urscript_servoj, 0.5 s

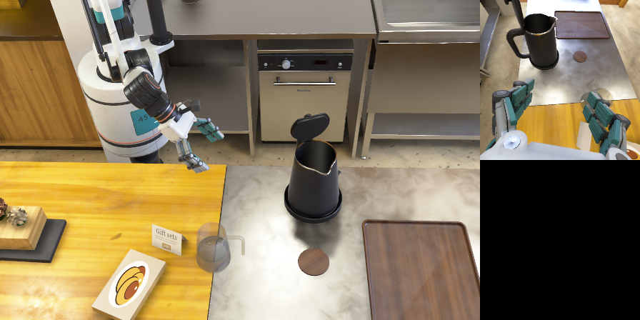R joints 19 22 139 32 70 -54, 633 -78 274, 48 36 -80, 51 -86 -8, 103. Torso joints 267. Camera 1486 -618 1305, -55 41 -73, 65 76 -6
servoj([0.3394, 0.3849, 2.4308, 0.5622, 1.2266, -0.9440])
rq_move(36)
set_torso([0.267])

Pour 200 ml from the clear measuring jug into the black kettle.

servoj([0.5017, 0.7162, 2.4701, 0.7187, 1.4461, -1.3605])
rq_move(15)
